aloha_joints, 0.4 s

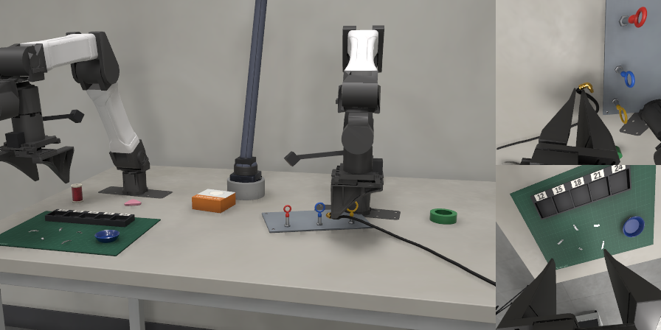R joints 0 28 68 86 89 1, 399 -297 127, -5 2 -100, 2 100 2, 75. L joints -6 -16 133 64 90 91, 253 278 58, -1 1 -100, -99 -12 1, 9. Camera 1313 450 403, -92 -31 -22, -32 95 -1
[-0.107, -0.287, 2.320, 1.117, 1.580, 1.585, 0.13, -0.001, 0.492, 1.194, 1.505, 1.554, 0.014, 1.00]

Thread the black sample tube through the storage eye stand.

[-0.073, -0.459, 2.434, 1.173, 1.580, 1.866, 0.00, -0.001, 0.492, 1.194, 1.505, 1.554, 0.014, 1.00]
